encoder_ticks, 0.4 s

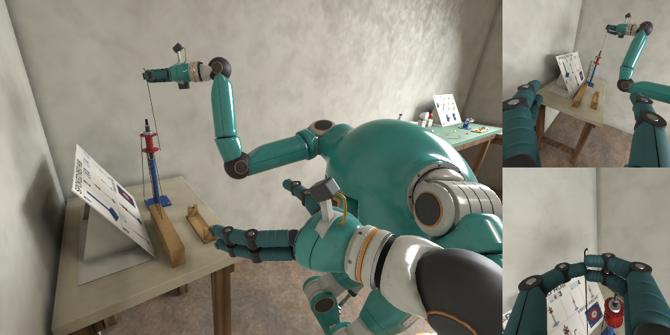R joints 105 14 27 106 -21 -89 81, 683 -321 496, 95 -28 -10, -28 -96 -2, 0, tips 0 -8 129, 12 5 130, -12 5 131. L joints 35 57 40 128 -68 64 -96, 450 239 329, 51 -85 -11, -82 -52 21, 126, tips 0 75 145, 12 -74 147, -12 -74 147. Torso joints 327. Base. Camera 534 548 525, -20 -91 -37, -98 21 2
3239,2204,2353,3251,1807,1034,2970,0,0,-8,129,12,5,130,-12,5,131,2451,2699,2505,3508,1269,2777,958,126,0,75,145,12,-74,147,-12,-74,147,327,0,0,2048

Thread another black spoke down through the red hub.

3329,2311,2436,3104,1916,1040,2904,0,0,-6,128,12,4,130,-12,4,130,2450,2698,2504,3508,1269,2777,957,126,0,75,145,12,-74,147,-12,-74,147,327,0,0,2048
